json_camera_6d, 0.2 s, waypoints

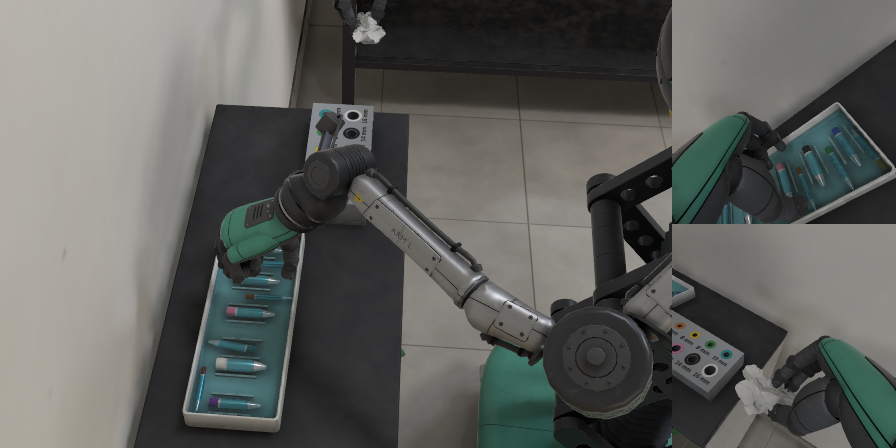R 37 -300 1386, 3 89 46, -100 6 -6, 9, tips 14 29 125, 25 55 126, 6 50 127, -10 43 56, -22 42 51. L -97 55 1149, 1 66 75, 100 5 -6, 38, tips 15 -10 125, 15 -83 126, 6 -43 73, -10 -40 65, -21 -39 59. Base. Camera 960, 0 -66 -75
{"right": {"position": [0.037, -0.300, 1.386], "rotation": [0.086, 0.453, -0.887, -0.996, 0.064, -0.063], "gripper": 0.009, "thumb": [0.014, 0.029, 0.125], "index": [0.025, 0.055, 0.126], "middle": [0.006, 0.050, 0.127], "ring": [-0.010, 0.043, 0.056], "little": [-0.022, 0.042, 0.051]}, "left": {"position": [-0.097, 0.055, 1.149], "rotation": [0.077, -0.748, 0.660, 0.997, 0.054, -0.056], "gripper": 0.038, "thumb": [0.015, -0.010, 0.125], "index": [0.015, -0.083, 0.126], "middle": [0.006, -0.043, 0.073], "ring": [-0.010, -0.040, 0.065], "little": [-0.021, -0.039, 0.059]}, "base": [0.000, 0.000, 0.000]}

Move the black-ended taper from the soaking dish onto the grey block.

{"right": {"position": [0.037, -0.299, 1.386], "rotation": [0.086, 0.452, -0.888, -0.996, 0.064, -0.064], "gripper": 0.000, "thumb": [0.017, 0.047, 0.120], "index": [0.022, 0.046, 0.123], "middle": [0.005, 0.040, 0.122], "ring": [-0.010, 0.043, 0.055], "little": [-0.022, 0.042, 0.051]}, "left": {"position": [-0.103, 0.048, 1.169], "rotation": [0.077, -0.753, 0.654, 0.997, 0.058, -0.050], "gripper": 0.043, "thumb": [0.015, -0.006, 0.125], "index": [0.015, -0.086, 0.126], "middle": [0.006, -0.043, 0.075], "ring": [-0.010, -0.040, 0.066], "little": [-0.022, -0.039, 0.059]}, "base": [0.000, 0.000, -0.001]}
